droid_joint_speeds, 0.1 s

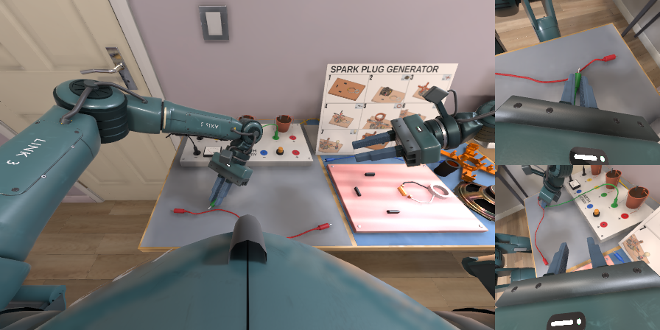R joints 53 89 -56 111 -41 58 -70, 405 -277 157, 22 80 -56, 97 -26 1, 36. L joints 91 8 -114 82 -59 106 -146, 342 89 29, -58 44 -69, 59 81 1, 11. Torso joints 316. Base. Head 0 49. Camera 108 0 441, 66 0 -75, 0 -100 0

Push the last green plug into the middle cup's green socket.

[0.00, 0.00, 0.00, 0.00, 0.00, 0.00, 0.00, 0.67, 0.36, 0.07, 0.19, 0.03, -0.10, -0.17, 0.35, 1.00, 0.000, 0.000, 0.000, 0.00, 0.00, 0.00]
